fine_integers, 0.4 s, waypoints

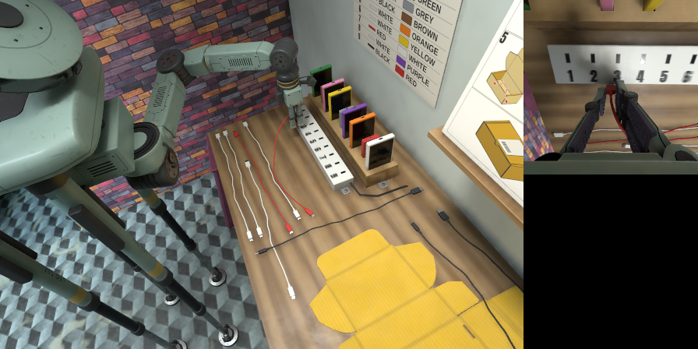R 667 156 68, 0 0 -100, 2 -100 0, 15. Base. Camera 475 -664 798, 2 66 -75, 94 -27 -20
66731,15610,6800,-31388,-369,46,1467,0,0,0

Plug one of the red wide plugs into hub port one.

65905,16364,11800,-31232,3054,81,542,-26,-26,1
